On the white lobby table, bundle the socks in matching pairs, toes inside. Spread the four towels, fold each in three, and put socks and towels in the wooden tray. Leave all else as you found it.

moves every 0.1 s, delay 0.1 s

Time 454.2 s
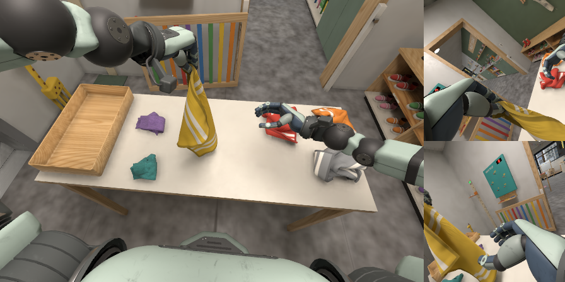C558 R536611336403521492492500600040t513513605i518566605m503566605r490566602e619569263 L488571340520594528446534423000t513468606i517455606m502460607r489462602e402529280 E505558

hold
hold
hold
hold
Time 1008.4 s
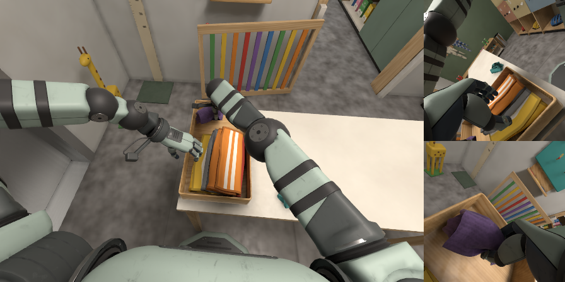C559 R506659378499599486510514599005t513522605i522540605m503541607r490538603e527586298 L480630314507600499401507511046t513490605i517431605m503431605r490431602e399548290 E505558

R505508497500500500500e503504501
R505508496e504504500
R504508496e501506499
R504508496e502506499
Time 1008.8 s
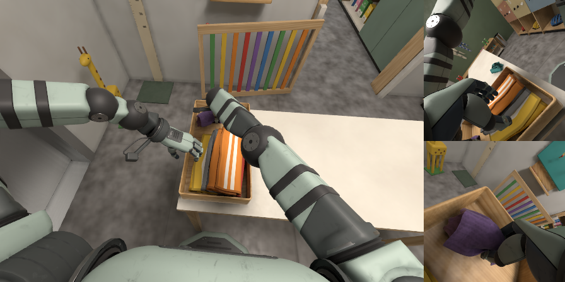C559 R506664378499599486509514599005t513522605i522540605m503541607r490538603e527589298 L480630314507600499401507511046t513490605i517431605m503431605r490431602e399548290 E505558

R503505496e502504499
hold
hold
hold
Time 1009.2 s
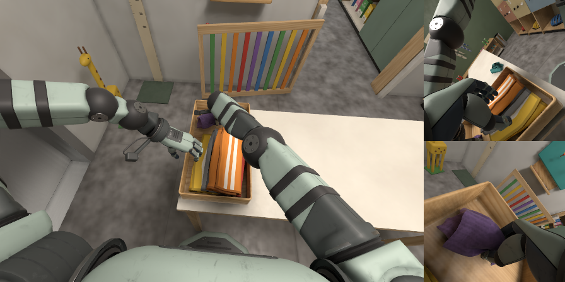C559 R507667378499599487509514599005t513522605i522540605m503541607r490538603e527590298 L480630314507600499401507511046t513490605i517431605m503431605r490431602e399548290 E505558

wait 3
Rt502524493i494491496m501492496r500501500
Rt501511498i496502501m500505501r498512503
Rt500486502i498525504m499530503r497530504
Rt501471499i500545499m500544499r497547500
Rt501466497i499541498r501535498
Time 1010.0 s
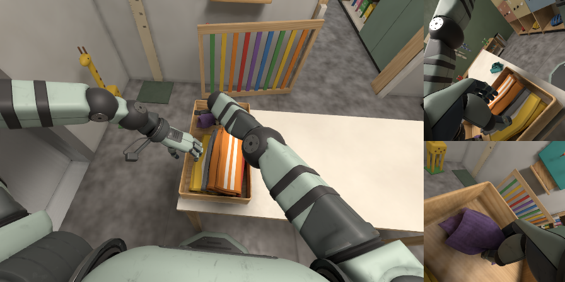C559 R507667378499599487509513599013t512522606i518547607m503549608r488550606e527590298 L480630314507600499401507511046t513490605i517431605m503431605r490431602e399548290 E505558

Rt501475495
Rt500489497i500511497m500511497r503510497
Ri500504499
Rm500504499
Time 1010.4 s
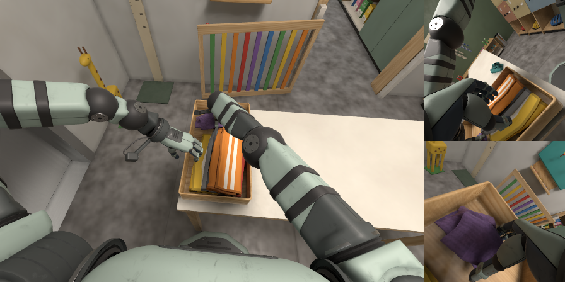C559 R507667378499599486509514599080t513489603i517587605m503586606r489585604e527590298 L480630314507600499401507511046t513490605i517431605m503431605r490431602e399548290 E505558

Rr500502499
hold
hold
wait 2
R502494497
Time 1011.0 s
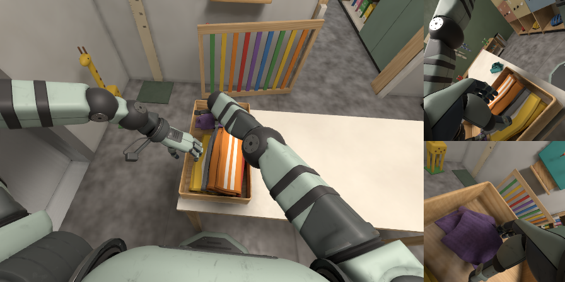C559 R507667378499599486509514599080t513489603i518589604m503590605r489590602e527590298 L480630314507600499401507511046t513490605i517431605m503431605r490431602e399548290 E505558

R502489497
R502486497
R502487497
R502487497
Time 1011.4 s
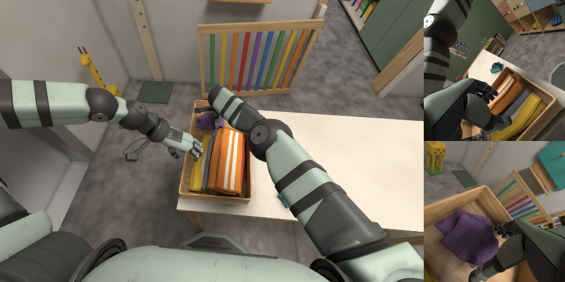C559 R507663378499599486509514599080t513489603i518589604m503590605r489590602e530585300 L480630314507600499401507511046t513490605i517431605m503431605r490431602e399548290 E505558

R502486497
R503482496
R505478495
R506475495501500501500
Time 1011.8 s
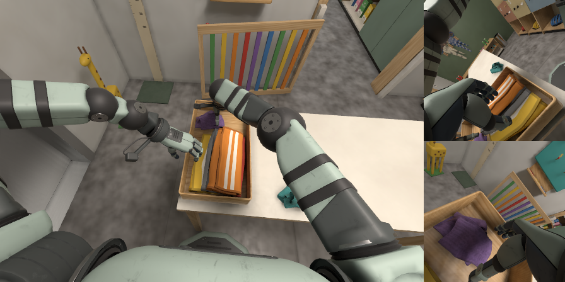C559 R508657377499599486509514599080t513489603i518589604m503590605r489590602e534579302 L480630314507600499401507511046t513490605i517431605m503431605r490431602e399548290 E505558

R506475495
R505475495501500500500e510477501
R504476495501500500500e507477499
R505476495501500500500e507480499
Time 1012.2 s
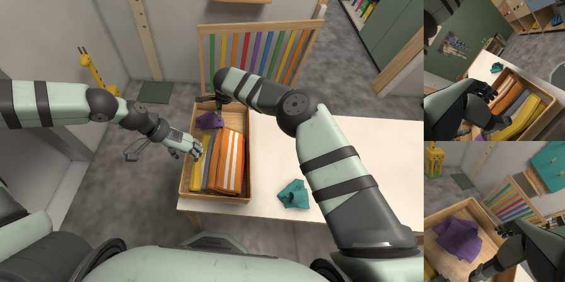C559 R509645376499599489509512599080t513489603i518589604m503590605r489590602e541565303 L480630314507600499401507511046t513490605i517431605m503431605r490431602e399548290 E505558

R506478496501500500500e508485499
R504484497501500500500e504492500
hold
hold
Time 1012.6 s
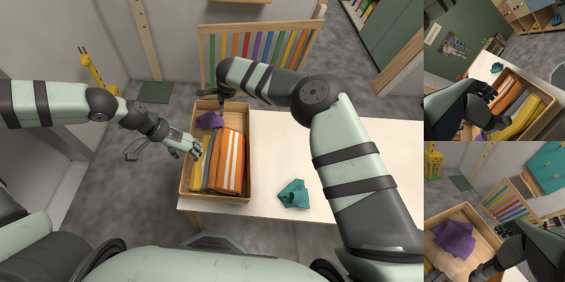C559 R511639375499599490509511599080t513489603i518589604m503590605r489590602e544560303 L480630314507600499401507511046t513490605i517431605m503431605r490431602e399548290 E505558

hold
hold
hold
R502499498
R503499498
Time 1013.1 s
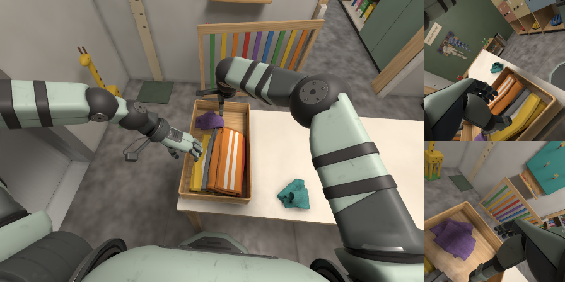C559 R511639375499599489509511599080t513489603i518589604m503590605r489590602e544560303 L480630314507600499401507511046t513490605i517431605m503431605r490431602e399548290 E505558

hold
hold
R501500498
hold
R508499494500499500500t500497498i500504498m500504498r500504498
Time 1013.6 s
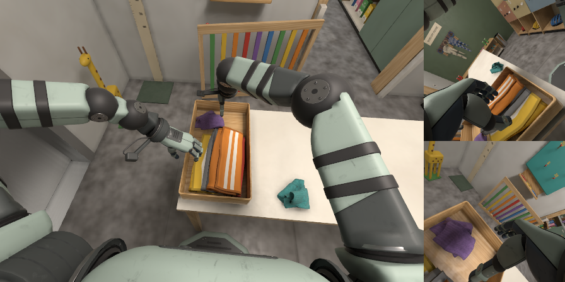C559 R511639375499599489509511599080t513489603i518589604m503590605r489590602e545560303 L480630314507600499401507511046t513490605i517431605m503431605r490431602e399548290 E505558

R521497484501497500500t500493496i500507496m500507496r500507496
R533495476502496500500t498490495i500511494m500510494r500510494
R536495473502496500500t498490494i500510493m500510494r500510494
R536495472501495500500
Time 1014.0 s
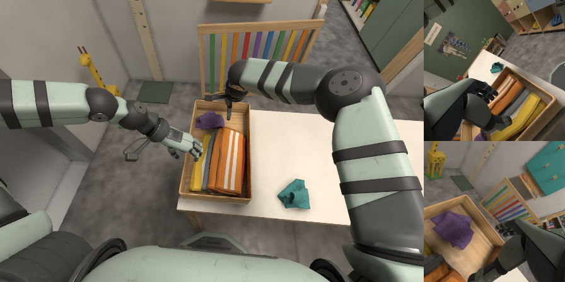C559 R519638369500600491506509599080t513483600i518596601m503596601r489597598e556555302 L480630314507600499401507511046t513490605i517431605m503431605r490431602e399548290 E505558

R534495473501495500500
R535496474501495500500t501498499
R534496474501495500500
R535496473501496500500e541495481
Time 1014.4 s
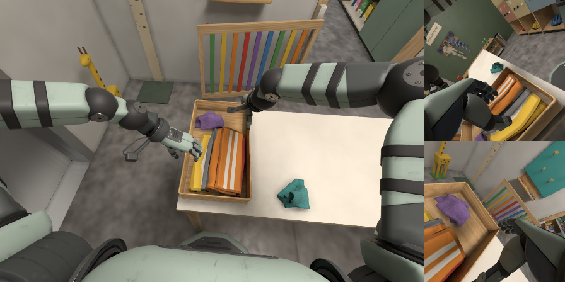C559 R533637359500600493499507600080t511477596i518602596m503603597r489603594e574548296 L480630314507600499401507511046t513490605i517431605m503431605r490431602e399548290 E505558

R535496473501496500500
R533498472501495500500
R527502468501494501500
R522505465501494501500
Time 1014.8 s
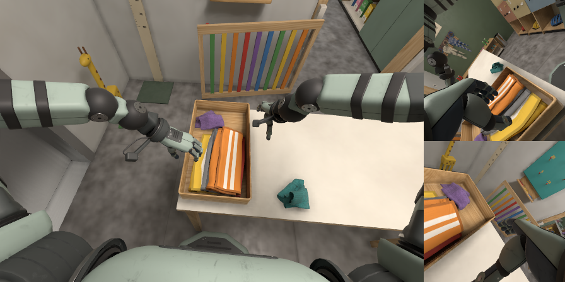C559 R549636346501600495491505599080t512476596i518602596m503603597r489603594e595546284 L480630314507600499401507511046t513490605i517431605m503431605r490431602e398548290 E505558

R521506464501495500500
R521506464501495500500
R521506464502494500500
R521507464502494500500e533517464
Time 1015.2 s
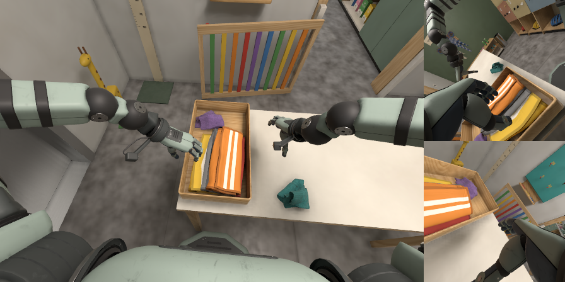C558 R556638333500600497484503599080t512476596i518602596m503603597r489603594e605547275 L480630314507600499401507511046t513490605i517431605m503431605r490431602e398548291 E505558

R521506464501495500500e532521460
R521506465501495500500e529524456
R521506465501494500500e526527450
R518509467501495500500
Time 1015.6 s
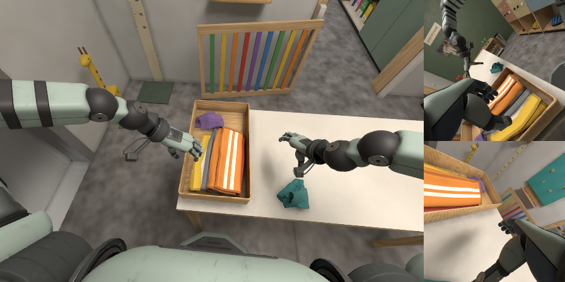C558 R565641318500600499476501597080t512476596i518602596m503603597r489603594e619556258 L480630314507600499401507511046t513490605i517431605m503431605r490431602e398548291 E505558

R512514471501496500500
R509518475501497500500
R508519477501498500500
R508519477501498500500
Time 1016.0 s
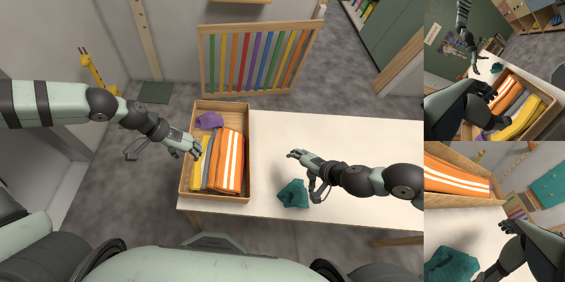C558 R571647306500600501469499595080t512476596i518602596m503603597r489603594e626570238 L480630314507600500401507511046t513490605i517431605m503431605r490431602e398548291 E505558

R507518476501498500500
R506515480
R503508489500499500500
hold
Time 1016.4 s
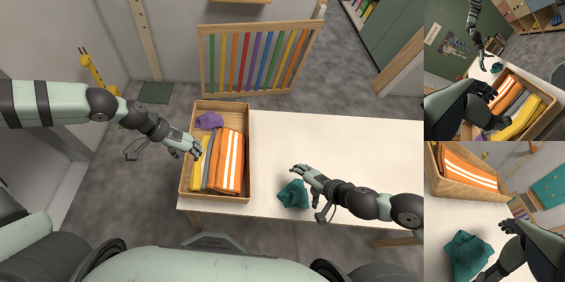C558 R574655297499600502467498594080t512476596i518602596m503603597r489603594e625584221 L480630314507600499401507511046t513490605i517431605m503431605r490431602e398548291 E505558

hold
R500499500
hold
hold
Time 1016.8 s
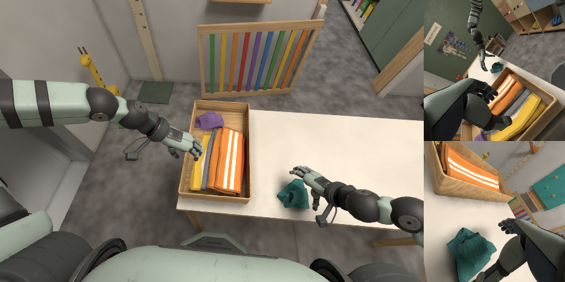C558 R574655296499600502466498594080t512476596i518602596m503603597r489603594e625585220 L480630314507600499401507511046t513490605i517431605m503431605r490431602e398548291 E505558

hold
hold
R498499500
hold
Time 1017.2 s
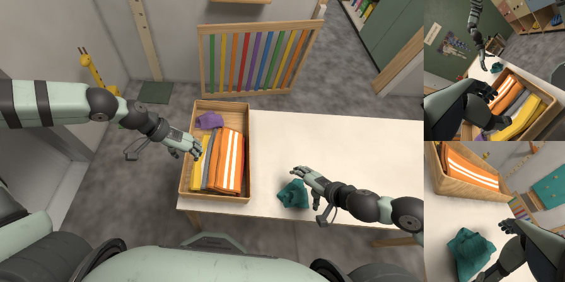C558 R574655296499600502466498594080t512476596i518602596m503603597r489603594e625585220 L480630314507600499401507511046t513490605i517431605m503431605r490431602e398548291 E505558

hold
hold
R499506499500501500500
R498513499
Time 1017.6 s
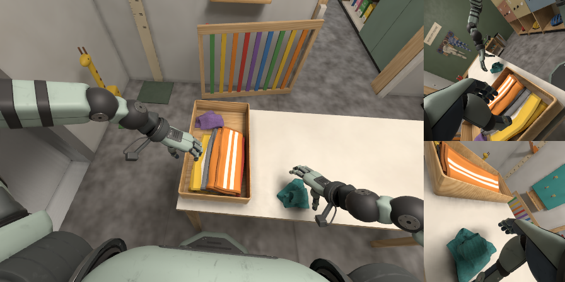C558 R574655296499600502466498594080t512476596i518602596m503603597r489603594e625584221 L480630314507600499401507511046t513490605i517431605m503431605r490431602e398548291 E505558

R498516498500502500500
R499515498
R499516498500502500500
R498516498500502500500
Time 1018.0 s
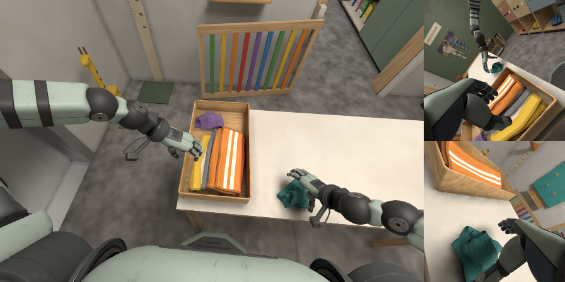C558 R573661296500600501469499595080t512476596i518602596m503603597r489603594e626581226 L480630314507600499401507511046t513490605i517431605m503431605r490431602e398548291 E505558

R498515498500502500500
R498514498
R498510498
R499506499
